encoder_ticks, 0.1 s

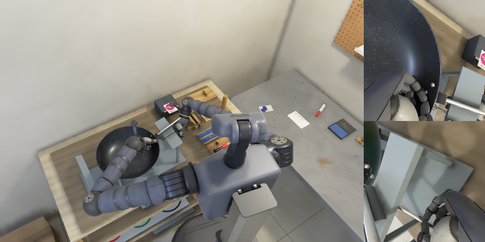R joints 61 -1 -66 36 102 -94 24, 469 73 111, -95 24 -22, 31 52 -79, 0, tips 18 41 105, 19 56 107, 7 45 63, -11 43 56, -22 42 51. L joints 26 69 -40 125 66 -55 121, 462 198 178, 14 -87 -48, -52 -47 71, 0, tips 18 -36 107, 19 -53 108, 6 -44 65, -10 -41 59, -22 -41 53. Torso joints 729. Base. Camera -417 386 1478, 58 -22 -78, -33 -94 2
2741,2033,1292,2457,3206,984,2325,0,18,41,105,19,56,107,7,45,63,-11,43,56,-22,42,51,2344,2836,1596,3469,2802,1420,3423,0,18,-36,107,19,-53,108,6,-44,65,-10,-41,59,-22,-41,53,729,0,0,2048

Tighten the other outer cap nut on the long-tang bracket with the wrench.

2740,2034,1292,2461,3204,986,2327,0,22,65,87,28,25,75,7,45,63,-10,43,56,-22,42,51,2345,2834,1595,3470,2803,1418,3424,0,18,-39,105,19,-51,106,6,-44,65,-10,-41,59,-21,-40,54,729,0,0,2048
